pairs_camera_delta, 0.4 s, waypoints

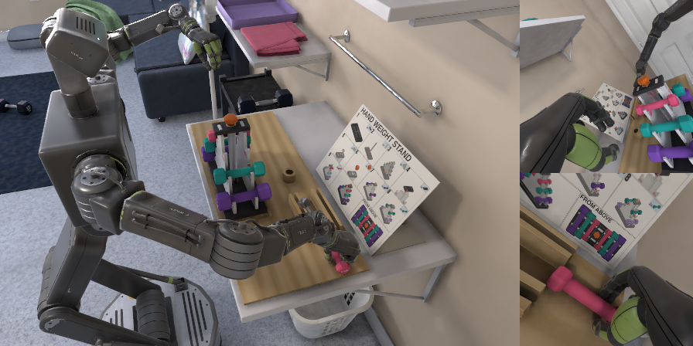R 229 247 1112, 1 75 66, 96 -19 20, 33, tips 15 23 124, 23 71 126, 6 71 125, -10 40 61, -22 39 56. L -167 -373 1331, 33 89 32, -61 -6 79, 26, tips 14 -26 124, 23 -67 125, 6 -68 125, -10 -41 65, -22 -39 59. Base. Camera 953, -1 -75 -66

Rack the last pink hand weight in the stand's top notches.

R: position x=-6 y=-16 z=+21 rotation rx=-0.2 ry=+1.1 rz=+0.7 grip=-1 thumb thumb_x=+0 thumb_y=+1 thumb_z=+0 index index_x=+0 index_y=-1 index_z=+0 middle middle_x=+0 middle_y=+0 middle_z=+0 ring ring_x=+0 ring_y=+0 ring_z=+4 little little_x=+1 little_y=+0 little_z=+3 | L: position x=+0 y=+0 z=+0 grip=-1 thumb thumb_x=+0 thumb_y=+0 thumb_z=+0 middle middle_x=+0 middle_y=+0 middle_z=+0 ring ring_x=+0 ring_y=+0 ring_z=+0 little little_x=+1 little_y=+0 little_z=+0 | base forward=+0 left=+0 turn_left=+0.0
